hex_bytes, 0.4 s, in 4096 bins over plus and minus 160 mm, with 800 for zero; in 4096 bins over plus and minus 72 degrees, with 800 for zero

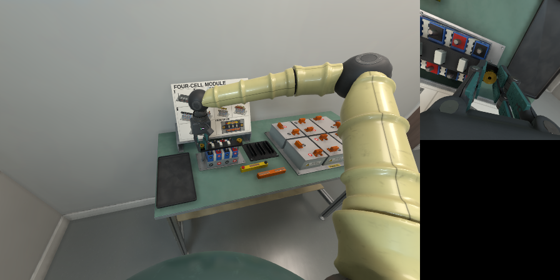R -41 502 551, 1 100 0, -95 1 -31, 24. Base. Camera 627, 0 65 76, 100 0 0

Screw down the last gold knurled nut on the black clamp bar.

8037FD800801809CEAFFA800800800
